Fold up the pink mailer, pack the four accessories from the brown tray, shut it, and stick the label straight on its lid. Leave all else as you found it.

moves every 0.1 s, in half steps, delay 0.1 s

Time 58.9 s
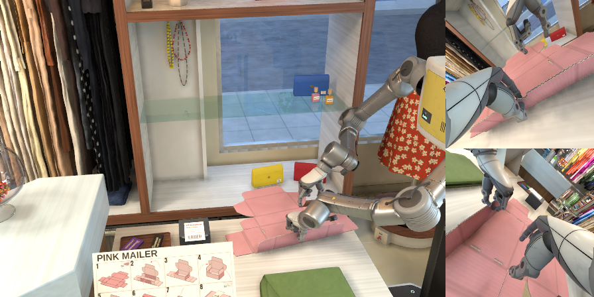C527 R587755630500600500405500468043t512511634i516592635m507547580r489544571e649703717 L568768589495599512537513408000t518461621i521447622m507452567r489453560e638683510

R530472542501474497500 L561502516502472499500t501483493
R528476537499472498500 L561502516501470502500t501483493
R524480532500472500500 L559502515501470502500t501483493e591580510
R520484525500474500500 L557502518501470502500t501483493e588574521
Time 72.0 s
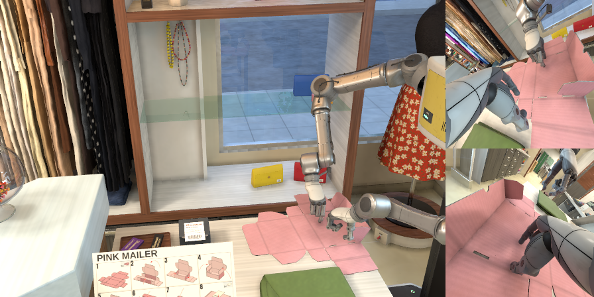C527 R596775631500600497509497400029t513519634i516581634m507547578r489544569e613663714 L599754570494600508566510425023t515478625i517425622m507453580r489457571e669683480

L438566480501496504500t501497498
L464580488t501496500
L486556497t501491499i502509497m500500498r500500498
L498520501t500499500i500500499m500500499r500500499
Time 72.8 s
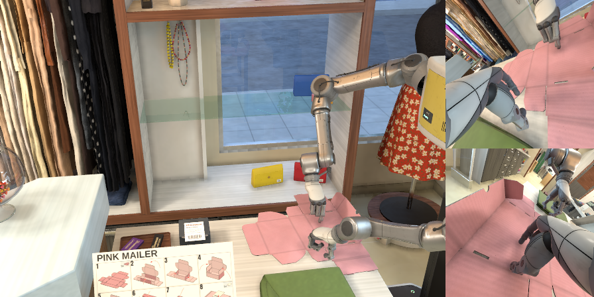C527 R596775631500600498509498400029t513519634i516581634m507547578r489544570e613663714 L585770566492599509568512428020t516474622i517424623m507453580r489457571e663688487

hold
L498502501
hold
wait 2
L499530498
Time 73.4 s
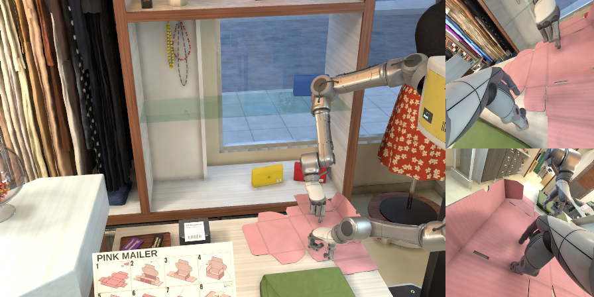C527 R596775631500600498509498400029t513519634i516581634m507547578r489544570e613663714 L584770566492599509568512428020t516474622i518424623m507453580r489457571e663688488

L497554499
L497544503
L495520510
L497508514
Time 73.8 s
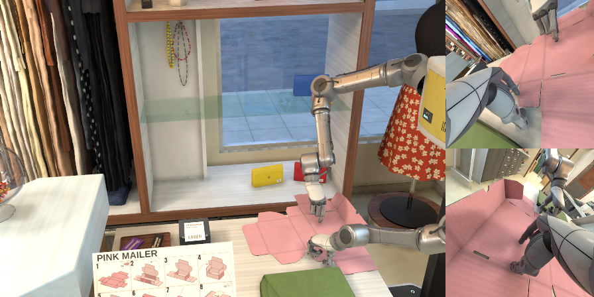C527 R596775631500600498509498400029t513519634i516581634m507547578r489544570e613663714 L584778567492599509568512428020t516474622i518424623m507453580r489457571e663692491

L497504516t500500501
L497504516
L497502516
L498500513
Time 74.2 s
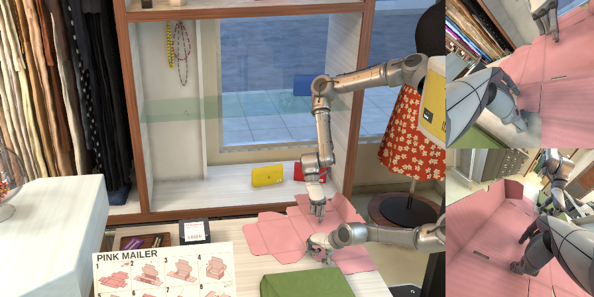C527 R596775631500600498509498400029t513519634i516581634m507547578r489544570e612663714 L583778569492599508568512428024t515478622i518424623m507453580r489457571e662693493

L500498511t501495501
L502494510503500501500t501493500
L503488508t501492500
L501480508503502501500t502490499
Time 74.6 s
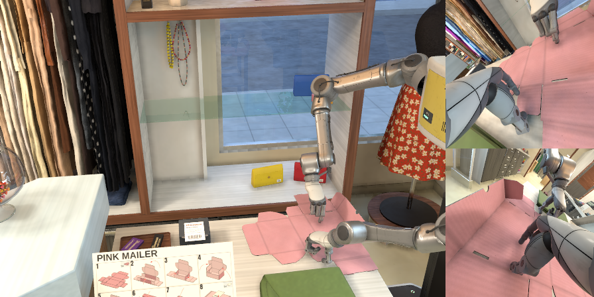C527 R596775631500600498509498400029t513519634i516581634m507547578r489544570e613663714 L583777570491599508567512427026t514481624i518424623m507453580r489457571e662693494

L502476510505504502500t502489498
L501472515505506502500t502488497
L499470520505510502500t502487497
L499466526506512504500
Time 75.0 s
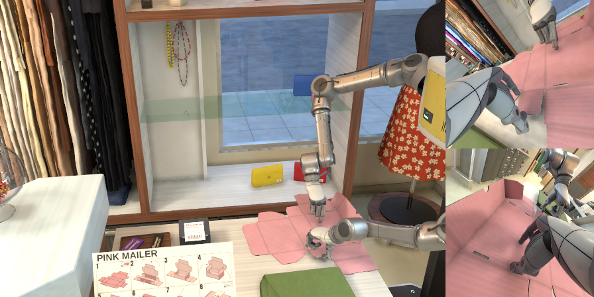C527 R596775631500600498509498400029t513519634i516581634m507547578r489544570e613663714 L583772571490599511564515425026t514480624i518424623m507453580r489457571e661691491

L499466532508516504500t503485497
L498470541510518505500t503484496
L495474546510520505500
L496484553510522503500t503484497
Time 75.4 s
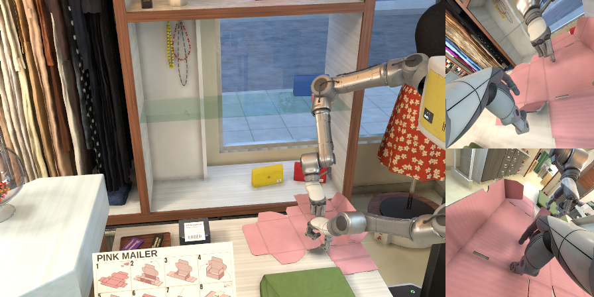C527 R596775631500600498509498400029t513518634i516580634m507547578r489544570e612663714 L583764576488598517554521418022t515477620i518424623m507453580r489457571e656683489

L492496554510520503500t502489500
L491510546508514504500t500497501
L491520539505508502500t499503503
L493526539505504502500t499507504
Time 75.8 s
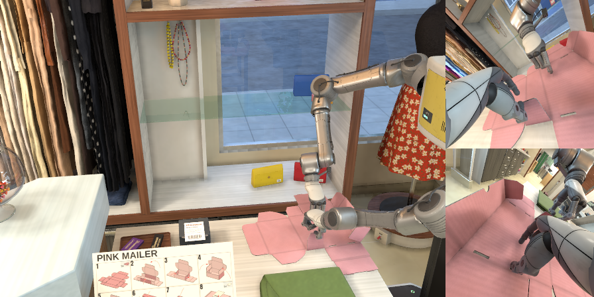C527 R596775631500600497509497400028t514520634i516582634m507547578r489544570e613663714 L581763588488597523542526413007t518462618i518424623m507453580r489457571e645677494

L492526543507502502500t498508503
L494532543505500502500t499508503
L495534538t499507502
L495534527503500501500t499506501
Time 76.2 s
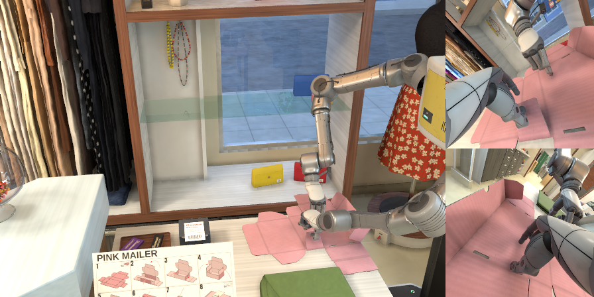C527 R596775631500600497509497400029t513520634i516582634m507547578r489544570e613663714 L580769597487595527540530414017t516471622i518424623m507453580r489457571e643683502

L494530519
L497518510t500503500
hold
hold
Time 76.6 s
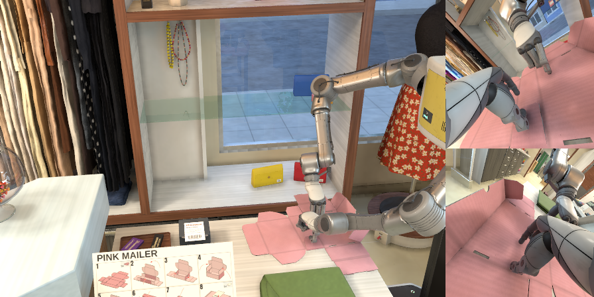C527 R596775631500600497509497400029t513520634i516582634m507547578r489544570e613663714 L579774601487595528540531414021t515476622i518424623m507453580r489457571e642687508

L503480478497498499500t500501500
L508458457492498496500
L509460443487500494500
L510470439482500492500t500499500
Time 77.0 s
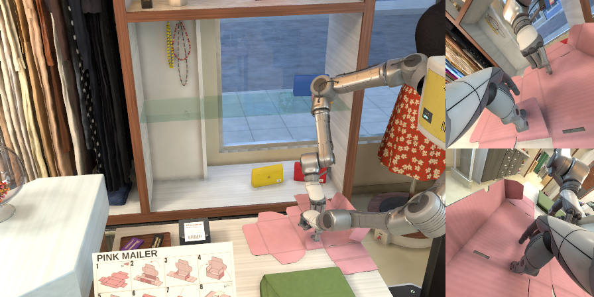C527 R596775631500600497509497400029t514520634i516582634m507547578r489544570e613663714 L580768595488596524541527413022t515477622i518424623m507453580r489457571e643684503

L513460447484494491500t500498500
L522448454487488492500
L537452450492484495500e547488443
L553470440497482497500
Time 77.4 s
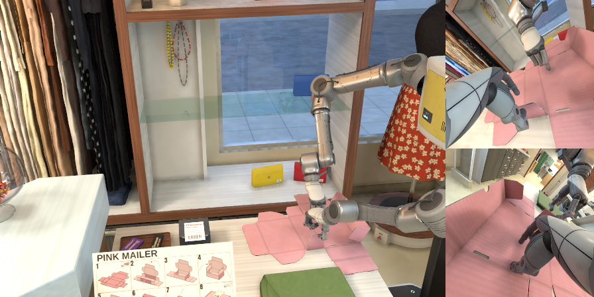C527 R596775631500600497509497400029t513520634i516582634m507547578r489544570e613663714 L585759583492599512548515413021t515475623i518424623m507453580r489457571e645676492

L560490431499482498500
L565508428499482498500
L565516426500484500500
L565516426500484500500
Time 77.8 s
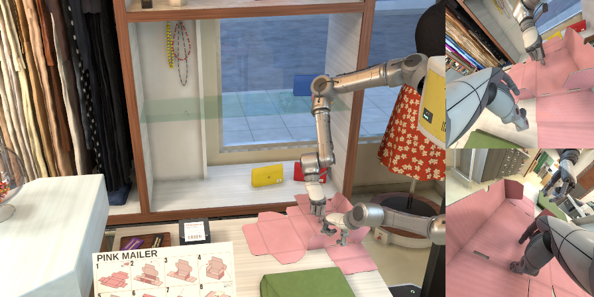C527 R596775631500600498509498400029t513519634i516581634m507547578r489544570e613663714 L598758568492599510560513421020t515475622i518424623m507453580r489457571e664679480

L565516428499484498500
L562524431499484498500
L549548446500488500500
L531566463500492500500
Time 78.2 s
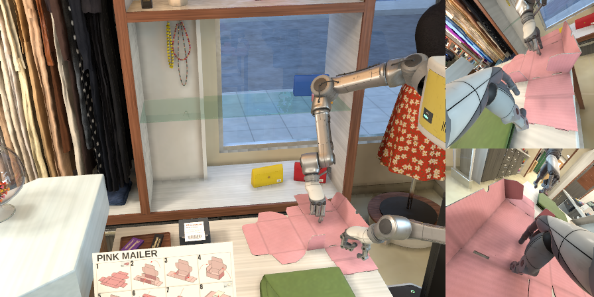C527 R596775631500600498509498400029t513519634i516581634m507547578r489544570e612663714 L612762553491599509569513428020t515475623i518424623m507453580r489457571e685680471

L514548484
hold
L500502500
hold
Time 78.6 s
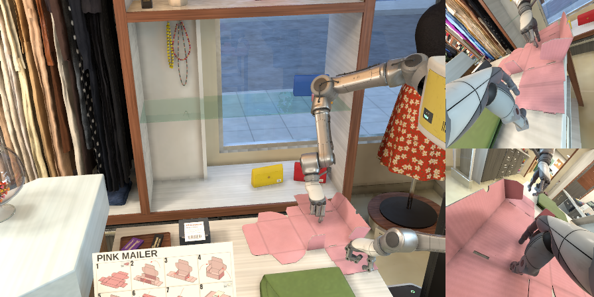C527 R596775631500600498509498400029t513519634i516581634m507547578r489544570e612662714 L615770549491599509570513430020t515475622i518424623m507453580r489457571e693685473

hold
hold
L500530500
L501554502
L500544506
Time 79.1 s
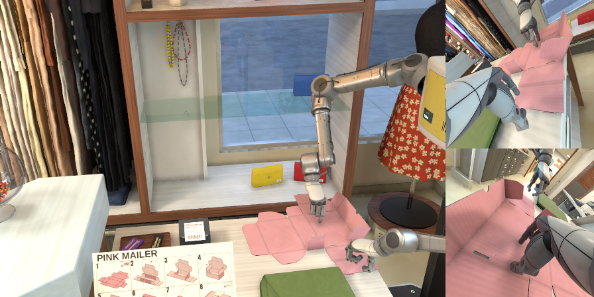C527 R596775631500600498509498400029t513519634i516581634m507547578r489544570e612663714 L615772549491599509570513430020t515475623i518424623m507453580r489457571e693686474

L498522511
L497508514
L497506516
L495504517
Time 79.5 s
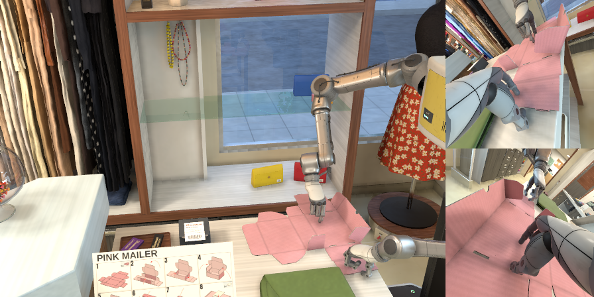C527 R596775631500600498509498400029t513519634i516581634m507547578r489544570e612663714 L615778551491599509570513430020t516475622i518424623m507453580r489457571e693691477

L497504516
L498502513
L502498510
L501494508t501495500
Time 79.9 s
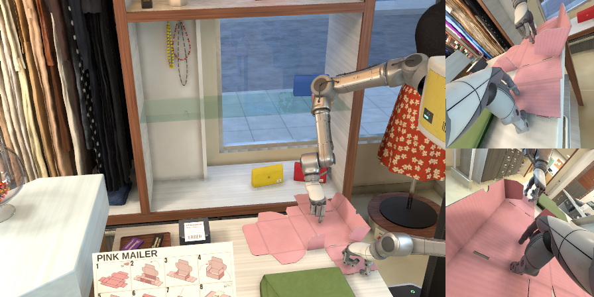C527 R596775631500600498509498400029t513519634i516581634m507547578r489544570e612663714 L614778554491599508570512430024t515479622i518424623m507453580r489457571e692692478

L502488506t501494500
L502482506503502501500t501492499
L503478508503506503500
L500474513503510503500t502491498
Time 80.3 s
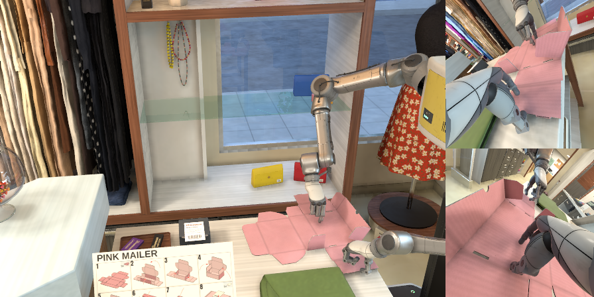C527 R596775631500600498509498400029t513519634i516581634m507547578r489544570e612663714 L614776554491599509569513429024t515479623i518424623m507453580r489457571e692691477

L500470517504514501500
L500466523505520502500t502490498
L499466528506524504500t502489498
L499466532508526504500
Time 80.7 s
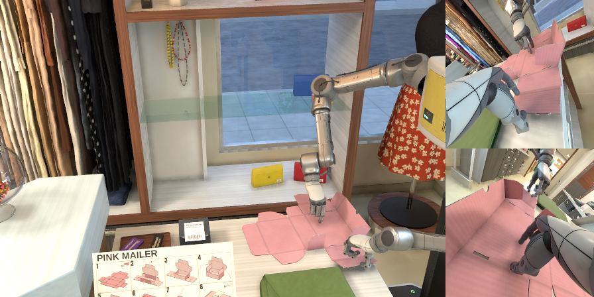C527 R596775631500600498509498400029t513519634i516581634m507547578r489544570e612662714 L614769556490599512561516422024t515479623i518424623m507453580r489457571e686684474

L497466539510526503500t502488498
L497472544510526503500t502488498
L495478546510528503500
L495490546506526500500t501492499
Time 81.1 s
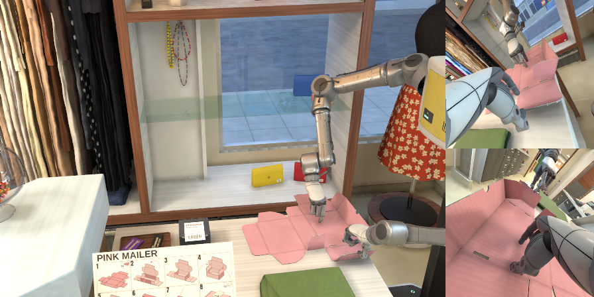C527 R596775631500600498509498400029t513519634i516581634m507547578r489544570e612663714 L614762563489598519544522413019t516473621i518424623m507453580r489457571e674674472

L496498542500524500500t501497500
L498508524492518501500t500499501
L502516506482510504500t500501501
L505516490476502511500t500502501
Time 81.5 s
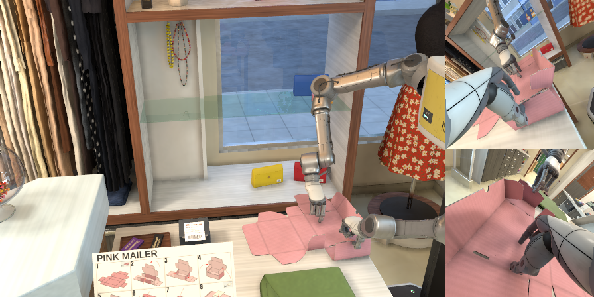C527 R596775631500600498509498400029t513519634i516581634m507547578r489544570e613663714 L614761571492598520528522406013t517468621i518424623m507453580r489457571e660669476

L508510482476498515500t499503501
L505502485483498512500t499504501
L501500496t499503500
Lt500503500
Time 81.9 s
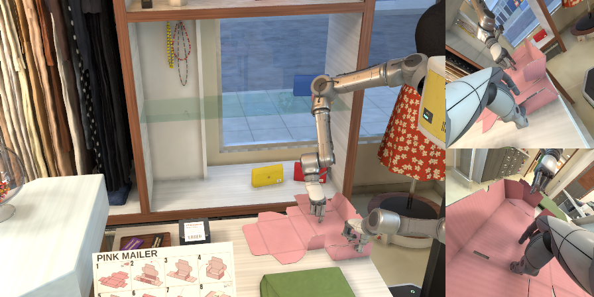C527 R596775631500600498509498400029t513519634i516581634m507547578r489544570e613663714 L615764568484599505526509404018t516472622i518424623m507453580r489457571e665672475

hold
hold
hold
hold
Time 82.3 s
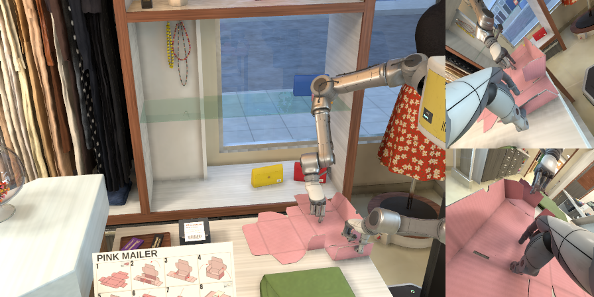C527 R596775631500600498509498400029t513519634i516581634m507547578r489544570e612663714 L615764568483598504526508404021t515476622i518424623m507453580r489457571e665673476

Li500503500
Li500504500
Li500504500
Li500504500
Li500504500
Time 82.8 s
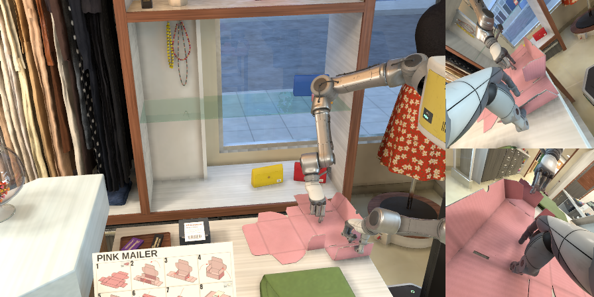C527 R596775631500600498509498400029t513519634i516581634m507547578r489544570e612663714 L615764568483598504526509404019t515476622i518428623m507453580r489457571e665673476

Li500504500
Li500505500
Li500505500
Li501505500
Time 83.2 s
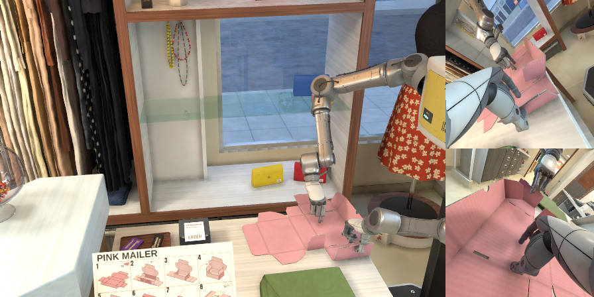C527 R596775631500600498509498400029t513519634i516581634m507547578r489544570e612663714 L615764568483598504526508404017t515476622i518433624m507453580r489457571e665673476

Li501505500
Li500505500
Li500505500
Li500505500
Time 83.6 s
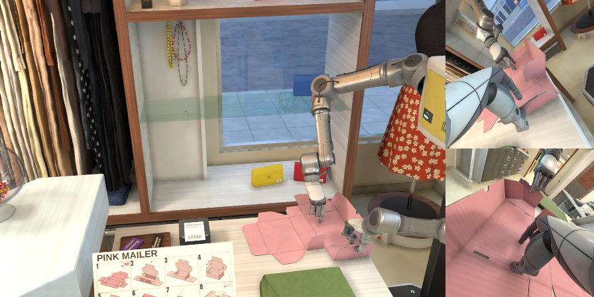C527 R596775631500600498509498400029t513519634i516581634m507547578r489544570e612663714 L615764568483598504526509404014t515476622i519438624m507453580r489457571e665673476

Li501505500
Lt500498500i500501499
Lt501494499i501503497m500500498r500500498
Lt501490498i501506496m500500496r500500497
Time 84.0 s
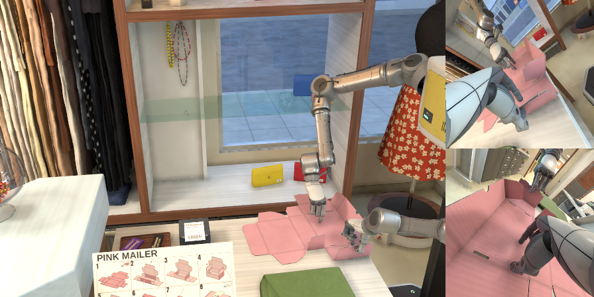C527 R596775631500600498509498400029t513519634i516581634m507547578r489544570e612663714 L615764568483598504526509404012t515476622i520443623m507453580r489457571e665673476

Lt501488497i502508495r500500497
Lt500491498i501506497m500500497r500500497
Lt500492498i501506498m500500497r500500497
Lt500493499m500500497r500500497
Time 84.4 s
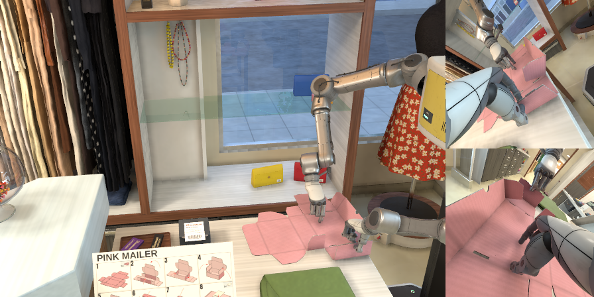C527 R596775631500600498509498400029t513519634i516581634m507547578r489544570e612663714 L615764568483598504526509404000t517466620i521450619m507453576r489456567e665673476

Lt500491498i501506498m500500497r500500497
Lt500490498i501507497m500500497r500499497
Lt500490498m500500497r500499497
Lt501490498m500500497r500499497
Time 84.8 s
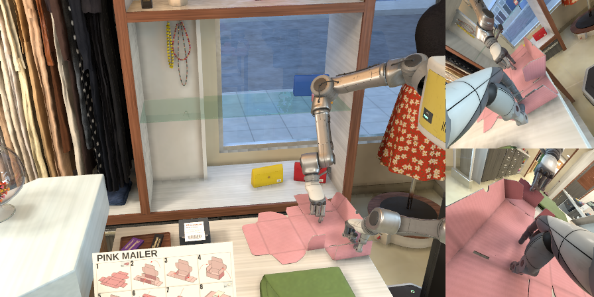C527 R596775631500600498509498400029t513519634i516581634m507547578r489544570e612663714 L615764568483598504526509404000t517466621i521451620m507453572r489456563e665673475

Lt501489497i502507496m500500497r500499498
Lt501490497m500499498
L498486501504500499500t501490497i502508495m500499498r500498499
L497462499512500498500t501490497
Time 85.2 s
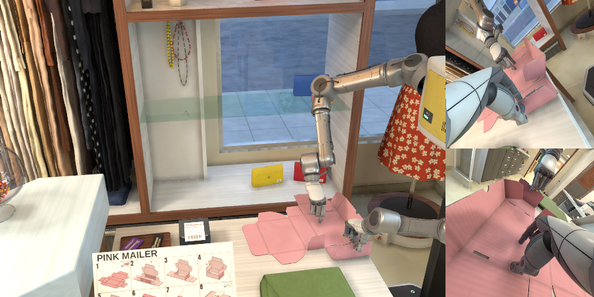C527 R596775631500600498509498400029t513519634i516581634m507547578r489544570e612663714 L615763568483598505526509404000t517465622i521451621m507452568r489455561e665673475

L496446506517500500500t501490497
L493442517517500500500t501490497
L492450531508500499500t501490497
L490462548492500501500t500490497
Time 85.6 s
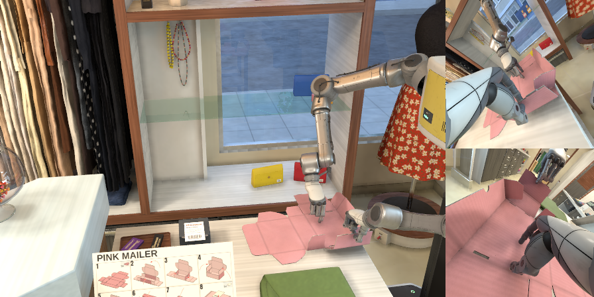C527 R596775631500600498509498400029t513519634i516581634m507547578r489544570e613663714 L614752571484597515526519405000t517465622i521451621m507452567r489453560e666667472

L488474560475500503500t500490497e437500538
L489482564467500503500t500489497i502509494
L488488566465500504500t500489497
L489494564464500507500t500489497
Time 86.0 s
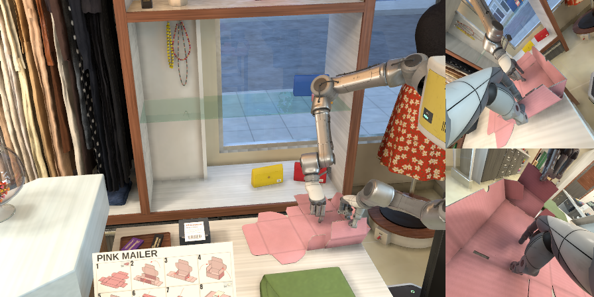C527 R596775631500600498509498400029t513519634i516581634m507547578r489544570e612663714 L612747583482598497526502404000t517465622i521451621m507452567r489453560e654668480

L488502562464502507500t500488496
L488510562463502505500t500488496
L489518557463502503500t500488496
L488522555463504503500t500488497i502510493e430500617
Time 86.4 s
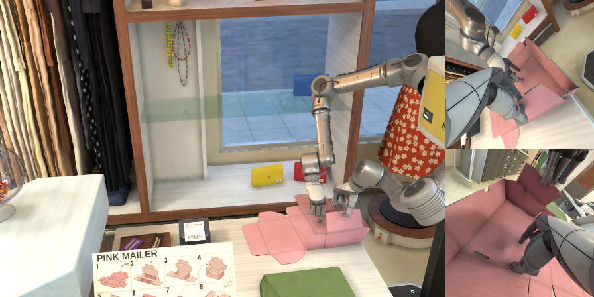C527 R596775631500600498509498400029t513519634i516581634m507547578r489544570e612663714 L609748596478593471526477406000t517466622i521450622m507452567r489453560e636671499

L489526553465504502500t500488497e440498617
L490530548467504501500t500488496
L492524531477504502500t500488496i502511492
L498508505496502501500t500488497
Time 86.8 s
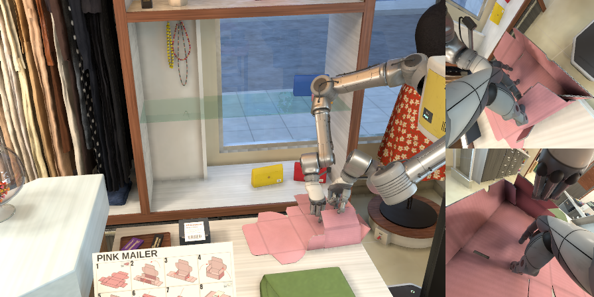C527 R596775631500600497509497400029t514520634i516582634m507547578r489544570e613663714 L608753606475582448524454415000t517467622i521450622m507452567r489453560e623671525

L501494478515500499500t500488497
L505484456529498498500t500488497
L507480442535496498500t500488497
L507480438537496497500t500488497
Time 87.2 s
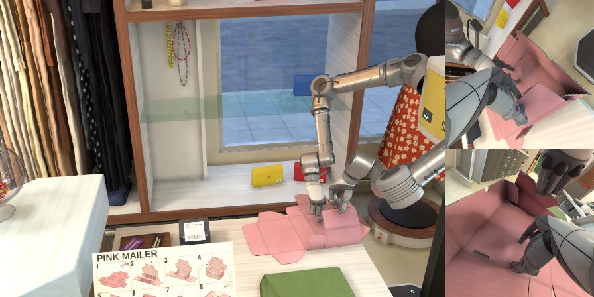C527 R596775631500600497509497400028t514520634i516582634m507547578r489544570e612663714 L608751601476588459524464410000t517466622i521450622m507452567r489453560e626671518

L507484438539496496500t500488497
L507490438538498495500t500488497i502511492
L509498435538500495500t500488497
L510504435538500495500t500489497
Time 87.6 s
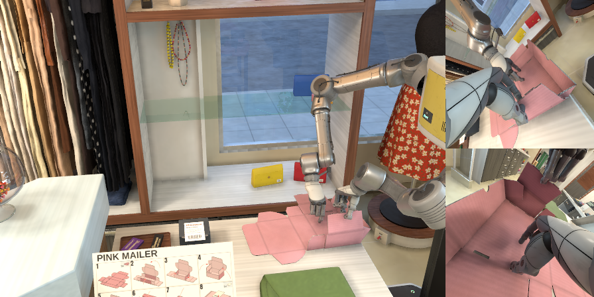C527 R596775631500600497509497400028t514520634i516582634m507547578r489544570e612663714 L610747590480597484526489404000t517466622i521451621m507452567r489453560e640670494

L512508432537500495500t500489497
L510510433538500495500t500489497
L509508448530500495500t500489497
L505504473514500497500t500489497
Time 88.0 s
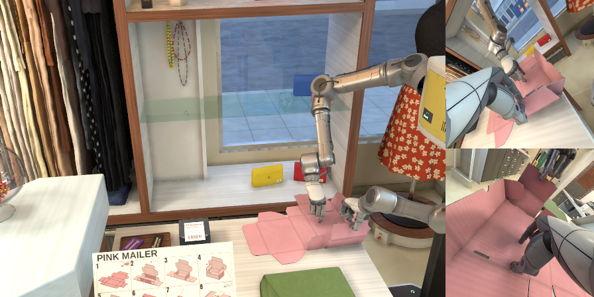C527 R596775631500600497509497400029t513520634i516582634m507547578r489544570e613663714 L613748577483598510526514405000t517465622i521451621m507452567r489453560e658667477

L502500493504500499500t500489496
L499500498t500489496
Lt500489496
R508520499 Lt500489496
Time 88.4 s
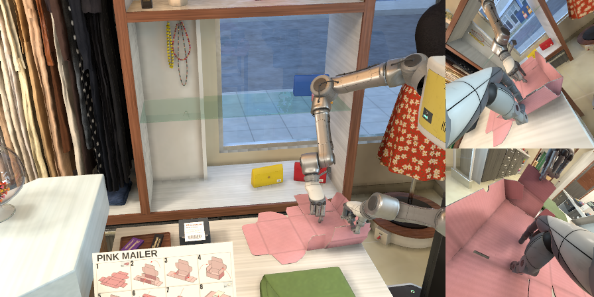C527 R596775631500600497509497400028t514520634i516582634m507547578r489544570e613663714 L613748575483598514526518405000t517465623i521451621m507452567r489453560e662666474

R508508499 Lt500489496
R502502493 L491498493500502500500t500489496
R491502482500504500500 L477498483500504500500t500489497
R482502475500506500500 L470498475500506500500t500489497
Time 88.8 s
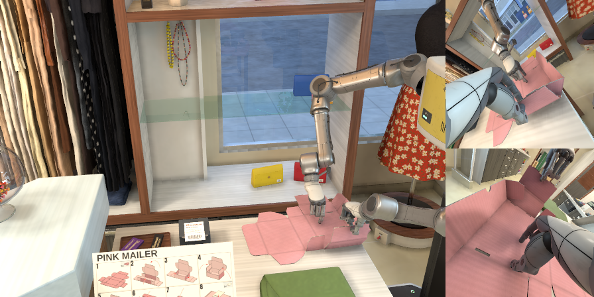C527 R595775630500600498509498400027t514523634i516586635m507547578r489544570e612662714 L611748574484598514525518405000t517465622i521451621m507452567r489453560e662665474

R480502475500506500500 L467498474500506500500t500489497
R478502474500506500500 L463500473500506500500t500489496
R478502474500506500500 L463500473499506498500t500489496
R478502474501506502500 L463500475499506498500t500489497
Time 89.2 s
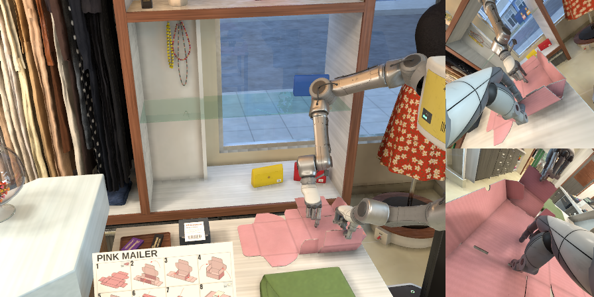C527 R590775625501600498504498400027t514524634i516588635m507547578r489544570e611664710 L603748568484598515521518404000t517465622i521451621m507452567r489453560e655656474

R479502476501506502500 L463500475500506500500t500490497
R483502483 L474500480500506500500t500490497
R493502492500502500500 L488500491t500489497
R501502497 L499500498t500489497
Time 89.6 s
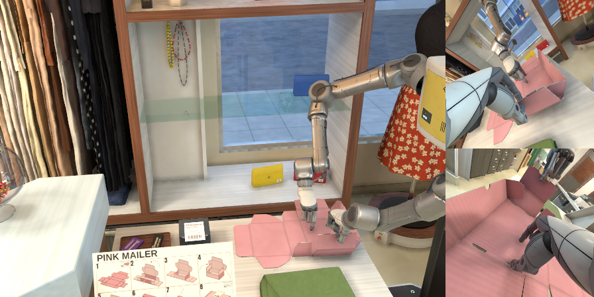C527 R586775620501600498501498400028t514524634i516588635m507547578r489544570e610666706 L596748563485598516517518403000t517465622i521451621m507452567r489453560e646647478

Lt500489497
Lt500489497
Lt500489497
R504496501 Lt500492498i502508495
R504458501t500499500i500502500m500500501 L502502499t500497499i501503498
R504418501t498490500i500504500m500500502r500500501 L501504497t500501500i500499500
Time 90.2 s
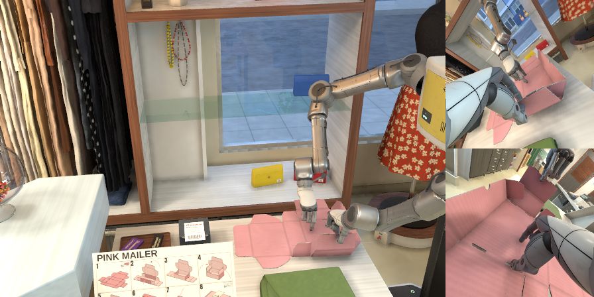C527 R586775620501600498500498400027t514524634i516588635m507547578r489544570e610666706 L596748563485598515517518403000t517465622i521451621m507452567r489453560e646646478

R514402510500502500500t497484500i500506500 L503504497502502499500
R532410523500506500500t498486500 L503502497t500501500
R553438540500510500500 L503502497501502502500i500499500
R572466557500514500500 L503504497501504502500t500503500i500498501
